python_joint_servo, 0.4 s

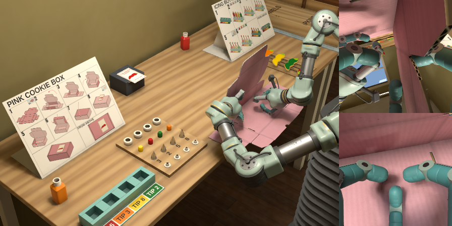R joints 109 -15 -140 113 -163 89 65, 522 35 34, 81 -4 -59, -33 -85 -41, 22, tips 0 -19 133, 17 9 132, -16 10 133. L joints 40 53 -41 98 -84 60 32, 536 175 79, 30 -86 -40, 89 40 -20, 43, tips 0 28 132, 26 -15 133, -26 -15 132. Torso joints 309. Base. Camera -358 1406 1123, 59 -56 -59, -68 -73 1
right.servo_j([1.908, -0.255, -2.439, 1.972, -2.840, 1.561, 1.137])
right.gripper.move(0.022)
right.move_thumb(0.000, -0.019, 0.133)
right.move_index(0.017, 0.009, 0.132)
right.move_middle(-0.016, 0.010, 0.133)
left.servo_j([0.702, 0.918, -0.713, 1.711, -1.460, 1.039, 0.552])
left.gripper.move(0.043)
left.move_thumb(0.000, 0.028, 0.132)
left.move_index(0.026, -0.015, 0.133)
left.move_middle(-0.026, -0.015, 0.132)
torso.move(0.309)
base.move(0.000, 0.000, 0.000)

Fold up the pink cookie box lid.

right.servo_j([1.893, -0.274, -2.461, 1.966, -2.865, 1.584, 1.156])
right.gripper.move(0.032)
right.move_index(0.017, 0.010, 0.133)
right.move_middle(-0.030, 0.016, 0.138)
left.servo_j([0.924, 0.847, -0.854, 1.535, -1.541, 1.248, 0.816])
left.move_thumb(0.000, 0.029, 0.132)
left.move_middle(-0.026, -0.015, 0.133)
